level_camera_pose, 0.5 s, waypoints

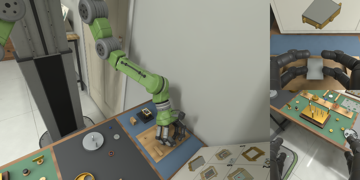R -560 388 187, 62 74 -27, -35 -5 -94, 126, tips 18 -74 147, 18 74 147, -18 74 147, -18 -74 147. L 225 503 318, 39 74 -54, -81 0 -59, 18, tips 18 18 129, 18 -16 129, -18 -21 131, -18 22 131. Base. Camera 527, 7 61 79, 99 -12 0
R360597297562574473465495406126t500500500i500500500m500500500r500500500 L556626329539574446419500441018t500500500i500500500m500500500r500500500 B500500500

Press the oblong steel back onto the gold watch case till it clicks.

L554620333539574446419500441018m500505498r500495498
